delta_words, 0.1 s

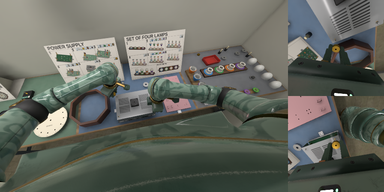R 60 522 193, 0 100 0, 9 0 -100, 24. L -187 519 281, -17 98 7, -44 -1 -90, 24. Base. Camera 630, 0 89 45, 100 0 0

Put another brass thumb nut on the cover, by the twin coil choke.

R down 14 away 1 close 11 L right 6 down 13 away 1 tipaway 0 close 11 B500500500
